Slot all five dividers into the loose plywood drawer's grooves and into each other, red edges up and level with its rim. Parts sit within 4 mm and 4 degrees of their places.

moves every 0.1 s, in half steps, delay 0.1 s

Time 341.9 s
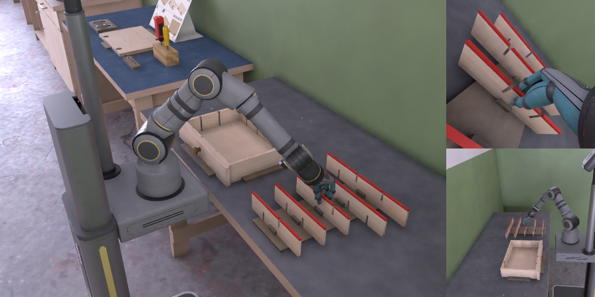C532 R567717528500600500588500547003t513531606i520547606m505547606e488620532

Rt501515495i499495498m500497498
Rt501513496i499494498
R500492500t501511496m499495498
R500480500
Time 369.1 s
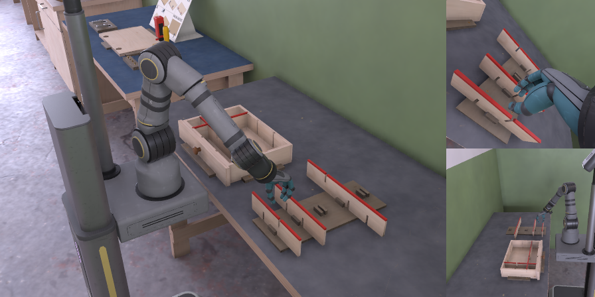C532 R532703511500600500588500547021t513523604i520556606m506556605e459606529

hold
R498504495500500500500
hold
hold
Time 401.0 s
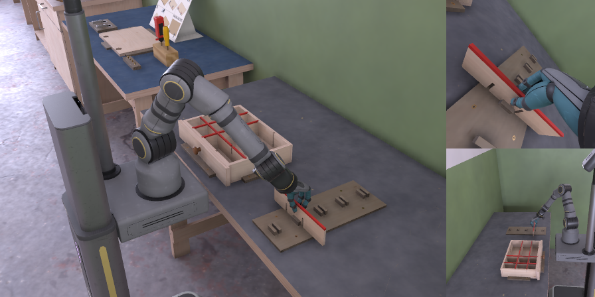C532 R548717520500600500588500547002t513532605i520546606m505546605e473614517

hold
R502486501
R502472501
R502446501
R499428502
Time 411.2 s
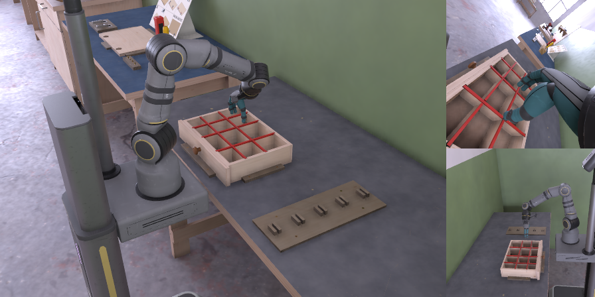C532 R508684603500600506454495589056t512505605i520573605m506573605e462606542

done
